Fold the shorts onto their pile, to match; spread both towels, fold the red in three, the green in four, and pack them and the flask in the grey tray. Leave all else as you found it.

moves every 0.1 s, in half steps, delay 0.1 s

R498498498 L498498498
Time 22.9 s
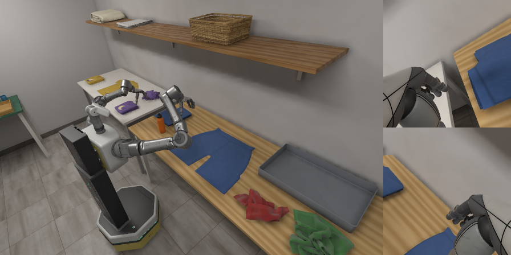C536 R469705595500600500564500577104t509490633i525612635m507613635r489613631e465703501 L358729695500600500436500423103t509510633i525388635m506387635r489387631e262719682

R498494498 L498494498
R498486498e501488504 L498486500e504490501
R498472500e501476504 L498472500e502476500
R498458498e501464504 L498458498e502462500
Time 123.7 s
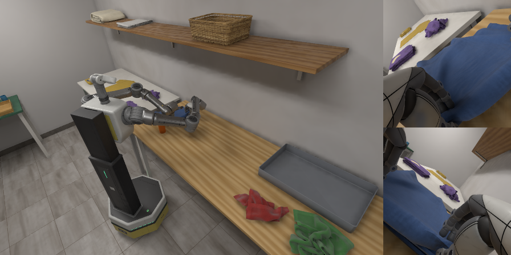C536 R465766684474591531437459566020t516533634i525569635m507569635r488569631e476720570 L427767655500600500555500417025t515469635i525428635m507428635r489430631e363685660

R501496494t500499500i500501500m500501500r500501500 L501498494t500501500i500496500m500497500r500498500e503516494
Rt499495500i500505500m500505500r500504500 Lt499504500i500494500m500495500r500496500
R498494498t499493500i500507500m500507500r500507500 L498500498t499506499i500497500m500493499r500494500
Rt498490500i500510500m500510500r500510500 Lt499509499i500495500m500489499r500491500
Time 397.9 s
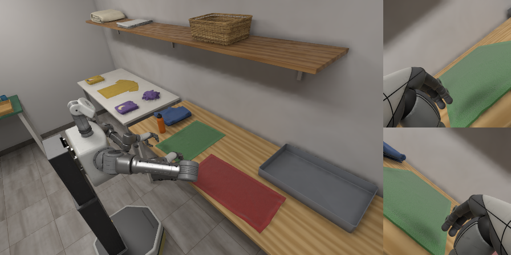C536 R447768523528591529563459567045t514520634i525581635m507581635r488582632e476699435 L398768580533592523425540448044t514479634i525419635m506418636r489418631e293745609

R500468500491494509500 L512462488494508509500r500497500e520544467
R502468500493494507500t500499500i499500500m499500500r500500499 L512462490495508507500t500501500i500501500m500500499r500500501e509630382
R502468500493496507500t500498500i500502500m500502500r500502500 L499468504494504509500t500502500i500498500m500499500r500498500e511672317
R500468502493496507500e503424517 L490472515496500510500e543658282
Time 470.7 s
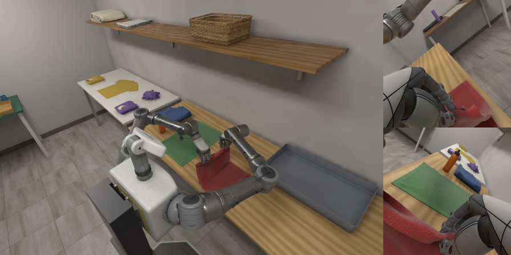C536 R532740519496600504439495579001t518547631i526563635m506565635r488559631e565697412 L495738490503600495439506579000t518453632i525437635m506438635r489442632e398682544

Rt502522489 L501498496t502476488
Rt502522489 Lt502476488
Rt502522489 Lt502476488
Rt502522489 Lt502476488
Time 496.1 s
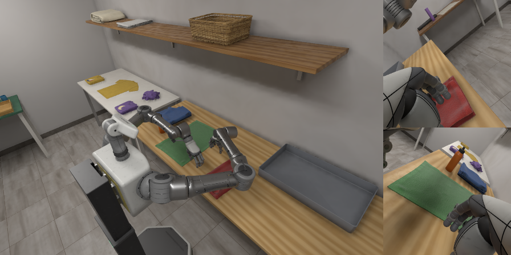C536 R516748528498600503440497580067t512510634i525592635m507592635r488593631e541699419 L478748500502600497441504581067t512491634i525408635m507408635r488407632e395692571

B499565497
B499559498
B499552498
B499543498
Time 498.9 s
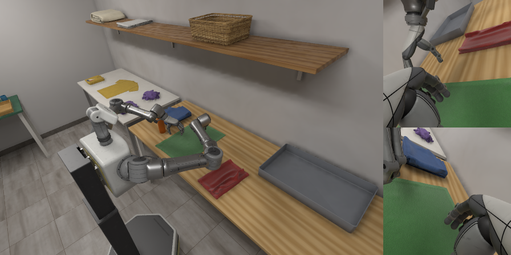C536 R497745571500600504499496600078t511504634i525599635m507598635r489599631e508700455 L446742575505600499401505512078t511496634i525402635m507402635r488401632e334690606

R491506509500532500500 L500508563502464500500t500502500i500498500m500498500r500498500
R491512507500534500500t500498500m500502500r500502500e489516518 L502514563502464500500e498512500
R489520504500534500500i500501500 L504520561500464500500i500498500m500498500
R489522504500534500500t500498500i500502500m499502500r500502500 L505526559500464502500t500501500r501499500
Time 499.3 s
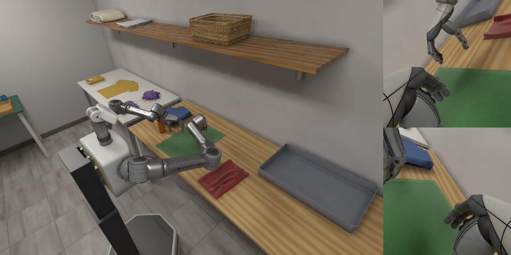C536 R495747573501600504522496597082t511502634i525600635m507600635r489601631e506703458 L446744588505600500401505487081t511498634i525400635m507400635r488399632e331692606

R489528504498534500500 L505532559502464502500t500502500r501499500
R489532504498532500500t500499500m500502500r500501500 L507536558502466500500i500499500m500499500r500498500
R488538502498532500500t500499500r500501500 L509542556502466500500i500498500m500498500
R486542500500534500500t500499500i500501500r500502500 L509546556502464500500t500501500
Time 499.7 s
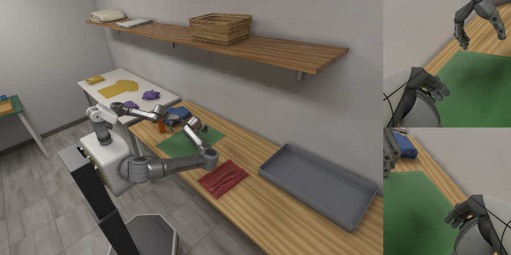C536 R493753575501600503545497589086t510500634i525602635m506602635r489602631e503709463 L447752601504600501407504463085t510500634i525399635m507399635r489398632e333697605

R484542499500534500500t500499500m500501500 L511548555502464502500t500501500m500498500r500499500
R484542497498532500500t500499500i500502500 L511548555500466502500t500502500i500499500r500498500
R486536498498526500500 L511542544500472500500t500501500
R488526498500520498500 L509532530502480500500
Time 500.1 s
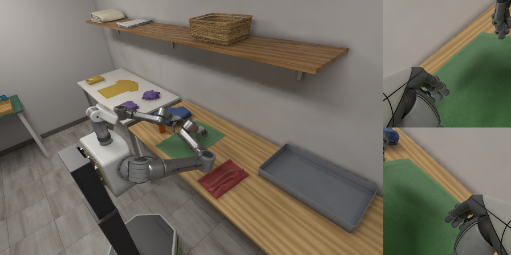C536 R490762575501600502564498577088t510499634i525603635m507603635r488604631e498717467 L449762613502600501419502441088t510501634i525397635m507397635r488396632e337705604

R492512497500510498500 L506516513502490500500
hold
R501498496500500500500
hold
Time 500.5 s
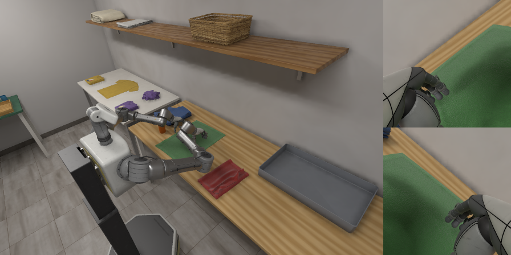C536 R489765575502600502569497572089t510499634i525604635m507603635r488604631e496720469 L450765617502600501424502436089t510502634i525397635m507397635r488396632e340709603

hold
hold
hold
R501498496 L501496496
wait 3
R502518498e497502504 L502518498
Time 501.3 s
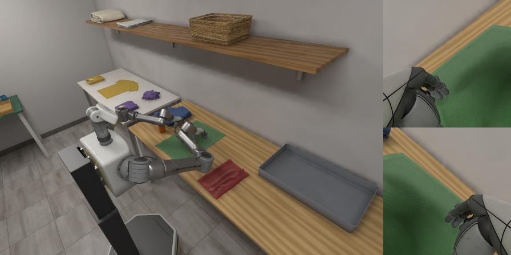C536 R489765575502600502569497572089t510499634i525604635m507603635r488604631e496720469 L450765616502600501423503436089t510502634i525397635m507397635r488396632e340709603

R502536498 L502538498
R502548498 L502550498
R502546498 L502546498e511526492
R502536498 L502532498e509514495
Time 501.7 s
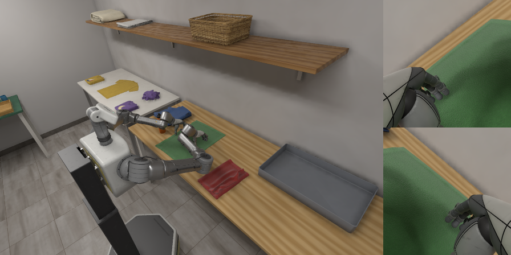C536 R490772575502600502569498572089t510499634i525604635m507603635r488604631e495722469 L451773617502600501423502436089t510502634i525397635m507397635r488395632e341713602

R500522498 L501520496
R499512496 L499512496
R499508496 L498508498
L500504498
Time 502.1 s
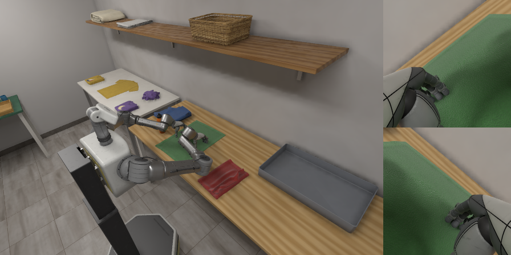C536 R490777575502600502569497572089t510499634i525604635m507603635r488604631e493725468 L451777616502600501423503436088t510501634i525397635m507397635r488395632e341715601

L500502498
R500502498
hold
R500502498500500500500i500498500m500498500r500498500 Lt500498500i500502500m500502500
Rt500503500i500497500r500496500 Lt500494501i500503501r500504500
Rt500513501i499492501m500496500r500494500 L498502498t500486501i499508501m500504500r500507500
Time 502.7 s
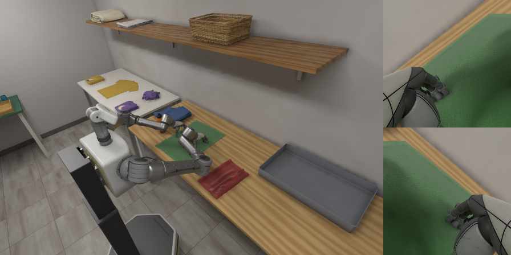C536 R490777575502600501569498572088t510499634i525603635m507603635r488604631e493725468 L451777616502600501423502436088t510502634i525397635m507397635r488395632e342715601

Rt501526500i499486501m500492500r500495500 Lt501475500i499513501m500507500r500507500
Rt502535498i499481501m500489500r500496500 Lt502467498i499517500m500510500
Rt501531496i499483499m500489499r500495500 L500504500t501470496i499517499m500511500r500504500
R500504498t500519496i500488498m500491499r500495500 Lt500481496m500509499r500505500
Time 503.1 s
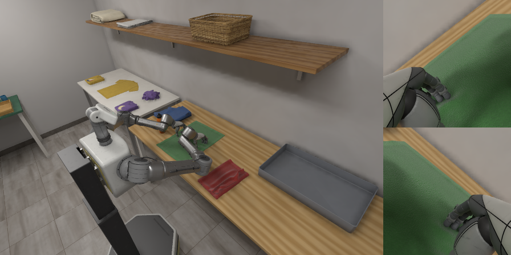C536 R490777575502600501569498572059t513518635i524590636m507595635r489597631e493725468 L451777616502600501423502436059t513482634i524409636m507404635r488403632e342715601

Rt497501499i500498499m500497500r500497500 Lt498499499i500504499m500504500r500503500
Rt497490502m500496501r500493500 Lt497510502i501500500m500504501r500507500
Rt496480502i501507500m500500501r500496500 Lt496520503i501494500m500500501r500504500
Rt497485502i501502501m500496501r500493500 L496502497502500500500t497514502i501499500m500504501r500507500
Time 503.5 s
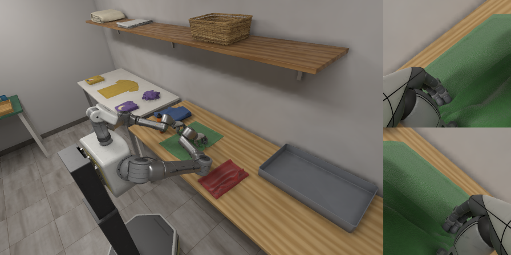C536 R490777575502600502569497572037t516531632i524582635m507588635r489592631e493726468 L451777617503600502423503436039t515469632i524417635m507412635r489408632e342716601

Rt497484500i501505500m500500501r500499500 Lt497516501i500495500m499500500r500501500
Rt498490500i500502500m500499500r500498500 L498504498t498510500i500499500m500502500r500502500
Rt498488500i500506500m500503500r500503500 Lt498514500i500496500m500497500r500497500
R499504496502500498500t499493500i500503500m500502499r500501500 Lt499509500i500499500m500499500r500500499
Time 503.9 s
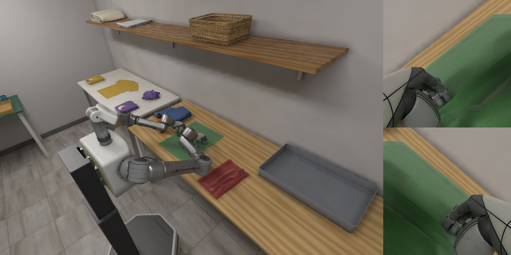C536 R490777575502600502569497572055t513515634i525586635m507586636r489587631e493725468 L451777617502600502423503436054t513484634i525413635m506414635r489412632e341716601

Rm500502500 L498504498500498498500t499508500
Rt500501500i500499500m500499500r500498500 Lt500501500i500502500m500502500r500502500
R500504498t500506500i500498500r500496500 Lt500495500i500503500r500503500
Rt501519498i499490499m500495499r500495500 Lt501481498i499509499m500505499r500505500
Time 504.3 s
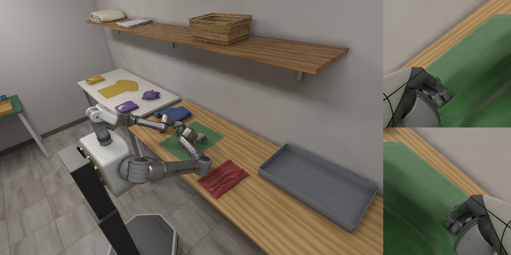C536 R490777575502600503569496572062t512510634i525589635m507588635r489588631e493726468 L451777617503600502424504435060t512489634i525412635m506413635r489413631e341716601

Rt502532495i499484498m500492498 Lt502469495i499515498m500508498r500505500
Rt503535493i499481497m500490498r500496500 Lt503465492i499518497m500510498r500505500
Rt502525493i499485497m500489498r500494500 L500502498502500498500t502475493i499516497m500511498r500507500
Rt499509498i500491499m500491500r500491500 L498500498t499492499i500509499m500508500r500509500
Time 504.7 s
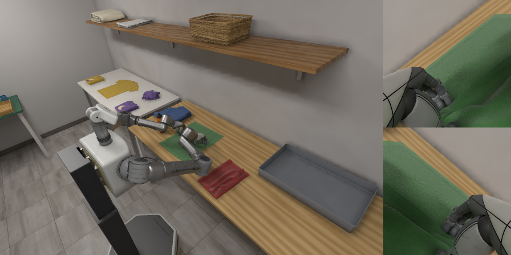C536 R490778575502600502569497572023t517538630i524574634m507580633r489583631e493726468 L451778617503600502424504435023t517463630i524426634m506421634r489418631e341716601

R499498496502500498500t498497502i500496500r500490500 Lt497504503i500504500r500509500
Rt497494503i500498501m500497501 Lt497506503i500502500m500503501r500507500
R499500496t497492503i500501501m500500501r500498500 Lt497508503i500500501m500501501r500502500
Rt497489503i500504501m500502501r500502500 L498500498500500498500t497511503i500496501m500498501r500498500
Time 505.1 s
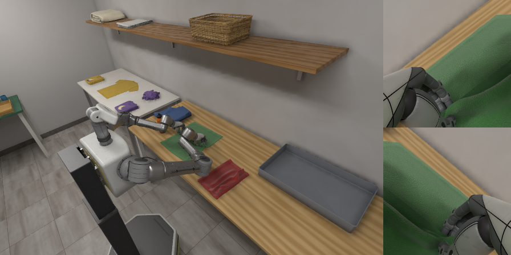C536 R490778575503600504569495572013t517541630i524569634m507572634r489572631e493726468 L451778617504600503424505435013t517459630i524431634m506428634r489429631e341717600

Rt498487503i501506501m500503501r500504500 Lt498513503i501494501m500497501r500495500
R500502498500500498500t498490503i501504501m500501501r500501500 L498502498t498509502i501496501m500499501r500498500
Rt498492502 L498504498502500500500t499508502m500500501
Rt499497502 Lt499503501r500502500
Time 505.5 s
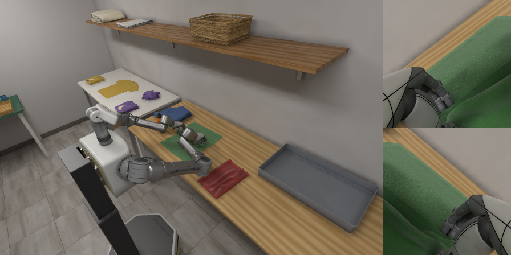C536 R490777575504600504569495572026t516532633i525573635m507574635r489575631e493726468 L451777617505600503424506435026t516468633i525426635m506426635r489426631e340717600

R501504496502500498500t499498501r500497500 Lr500503500
Rt500508498i499495499m500497499r500495500 L498506498500500498500t500492499i499505499m500503499r500505500
R501506496t502520494i498488497m499493498r500495500 Lt501481495i498512497m500507498
R500506498502500498500t503530489i498483495m499490497 L498506498502500498500t503471489i498517494m500510496r500503500
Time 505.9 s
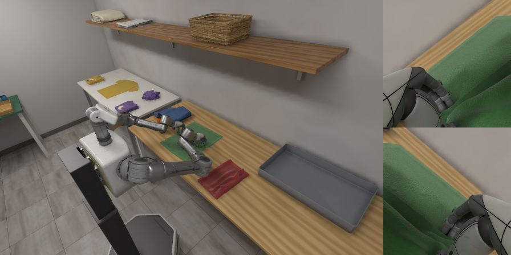C536 R490777575505600505569493572024t516532634i525573635m507573635r489571631e493727467 L451777616505600504424507436025t516468633i525427635m506427636r489429631e340717600

Rt502524490i499486495r500498500 L500504498502500498500t502475490i499515495m500509497r500503500
R500502498502500498500t501519491i499487496m500493498r500497500 L498502498503500496500t501479491i499513496m500508498r500503500
R501502496503500496500t501519491m500493498 L498502498503500496500t501480491
Rt501519491i499486496m500492498 L498502498t502479491i498514496m499508498r500502500
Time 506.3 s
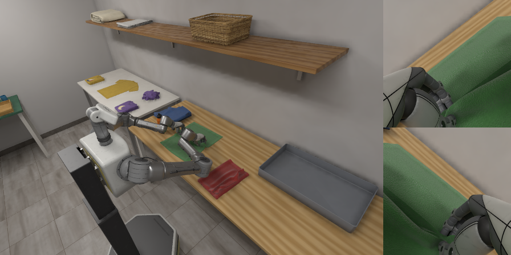C536 R490778575506600506569492572006t518545631i524566634m506568634r489567631e493727467 L451778616507600506424509436008t518457631i525434634m507432634r489433631e339718600

R500502498502500498500t501520491r500498500 Lt502478490i498515495m499509497r500503500
Rt501520491i498485495m500491497r500498500 L498502498500500500500t502479491
Rt502521491r500498500 Lt502478490i499515495m500509497
Rt502521490i498485495m500491497r500498500 Lt502477490
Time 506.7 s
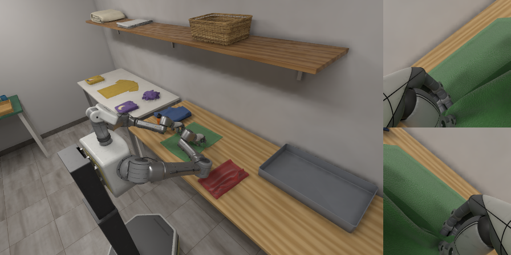C536 R490778575507599508569489572006t518545631i525566634m506567634r489565631e493728466 L451778616508599507424510436007t518457631i524434634m506433635r489436631e339719600

Rt502522490 Lt502477490i498516495m500510497r500501500
Rt502522490 Lt502477490r500502500
Rt502522490i498484494r500499500 Lt502476489i498517494
Rt502522490m499491497 Lt502476489m499511496r500502500
Rt502522490 Lt502475489
Rt502522490r500499500 Lt502475489
Rt502522490m500491497 Lt502475489
Rt502523489 Lt502475489i497517494r500502500
Rt502523489 Lt502475489
Rt502523489m500490496 Lt502475488i498518493
Rt502523489 Lt503474488m499511496
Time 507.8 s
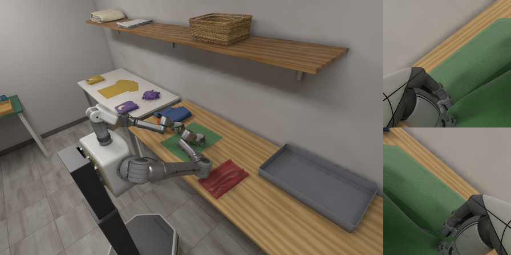C536 R490778575507599508569489572005t518545631i524566634m506567635r489563632e493728466 L451777616508599507424511436006t517457632i525435635m506433635r489439632e339719600

R500500498t502523489 Lt503474488
R500490498t502523489 L498492498t503474488
R500476498t502523489 L498478498t503474488m500512495
R500454498t502523489e511474506 L498456500t503474488i497518493
R499438496t502523489r500499500e513466508 L500438498t503474488
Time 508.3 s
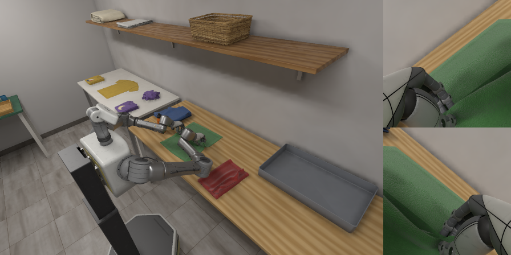C536 R490775575507599507569490572005t518545631i524566634m506566635r489563632e494727466 L451775617508599506424510436006t517457633i525435635m506434636r489439632e339718600

R499432496t502523489e513466508 L501430496502500498500t503474488
R501434496500500498500t502523489e511470508 L499432496t503474488
R500434498t502523489e511468508 L500434498502500498500t503474488
R502434498502500498500t502523489e511466508 L502432498t503474488
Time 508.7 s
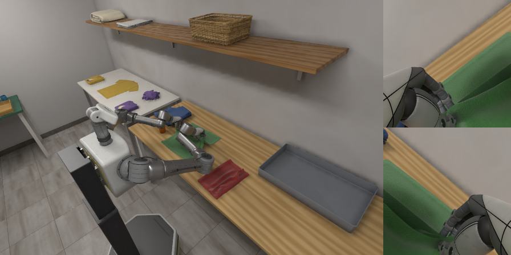C536 R490762575508599508569489572005t518545631i524566635m506566635r489562632e496721467 L451762616509599507424512436006t517457633i525435635m507434636r489440632e338711602

R503432496t502523489 L502432498t503474488
R503434494502500498500t502523489 L501434496502500498500t503474488
R503434494t502523489 L500434498t503474488
R505436497500500498500t502523489 L502434498500500498500t503474488
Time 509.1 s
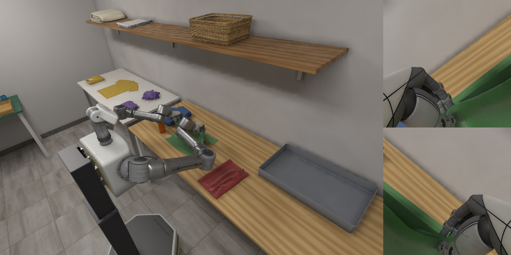C536 R491749575509599509569487572005t518545631i524566635m506567635r489562632e499714468 L451749616510599509424513436006t517457633i525435635m507434636r489440632e338704604

R507432497502502498500t502523489i498483494 L507432497503500496500t503474488e511464506
R509432493505502497500t502523489 L507432495503502496500t503474488
R512428490t502523489e512462498 L513428492505502497500t503474488
R516428486503500494500t502523489e513462496 L518426491505502497500t503474488
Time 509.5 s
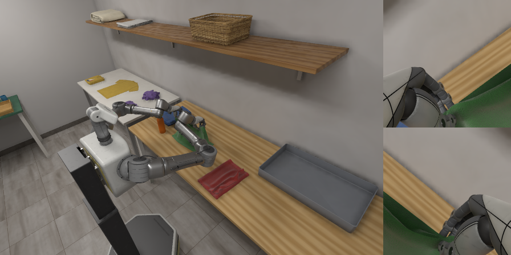C536 R492735574511599511569485571005t518545631i524566635m506567635r489562632e501708468 L453735616512599510424516437006t517457632i525434635m507434636r489440632e338697605

R523432485505502495500t502523489e514464490 L524432488505500495500t503474488r500501500
R527444484505502495500t502523489 L528442488503500494500t503474488
R531458485505502497500t502523489 L532460487503502496500t503474488
R535474485503502496500t502523489 L536474488505502497500t503474488
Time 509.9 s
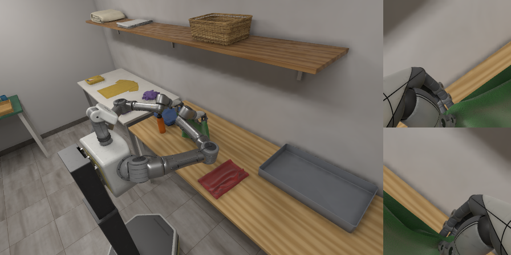C536 R497722572514598514569480570005t518545631i524566635m506567635r489562632e504700466 L458722615516598512424520438006t518456632i525434635m507434636r489440632e342691606

R541486484503502496500t502523489 L544484489505502495500t503474488
R549490484503502496500t502523489 L553488488503502494500t503474488
R559492483505502497500t502523489 L561490488503502496500t503474488
R563494486505502497500t502523489 L565492488505502497500t503475488
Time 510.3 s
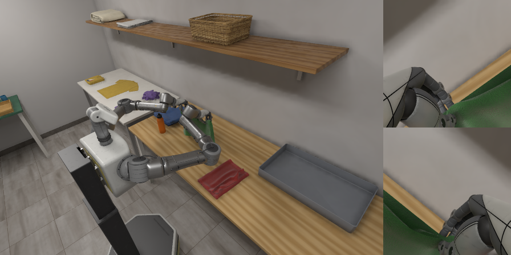C536 R506719570516597515569478568005t518545631i524566635m506567635r489562632e506699462 L468719613518597514424523439006t518456632i525434636m507433636r489440632e351692605

R555496487503502496500t502523490 L556496489505502497500t503475488i497519493e553502488
R540496488503502496500t502523490 L544496491503502496500t503475488
R522496491t502523489r500499499 L521496495t503475488
Rt502523489i498482493m500489496 Lt503474488i498520492
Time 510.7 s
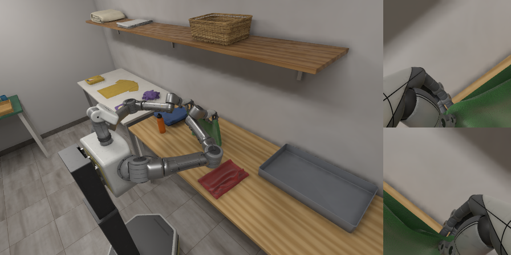C536 R517719568519597517570475567005t518545632i524567635m506567635r489562632e508699457 L480719611520597515423525441006t518456632i524434636m507434636r489440632e361692603

Rt502523489 Lt503474488
Rt502523489r500499500 Lt503474488
Rt502523489 Lt503474488
Rt502523489i498481493 Lt503474488
